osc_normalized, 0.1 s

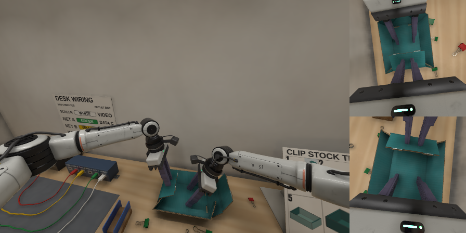R 526 34 18, -3 42 -91, 100 6 0, 64. L 519 128 94, 2 -26 -97, -100 -6 0, 20. Base. Camera 158 19 531, 91 20 -35, 22 -98 0

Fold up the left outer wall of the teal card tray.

[0.000, 0.000, 0.000, 0.000, 0.000, 0.000, 0.00, -0.006, 0.058, 0.054, 0.000, 0.000, 0.000, 0.69, 0.000, 0.000, 0.000]
